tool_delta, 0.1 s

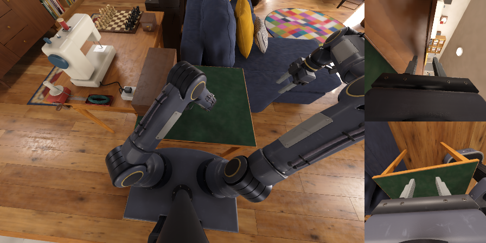R 491 472 422, -20 98 3, -17 0 -98, 54. L -47 532 494, -82 -2 57, 2 -100 -1, 39. Base. Head 6 64. Camera 654, 0 90 43, 100 0 0

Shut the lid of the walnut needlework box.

R500500500500500500533 L500499488500500500533 B500500500
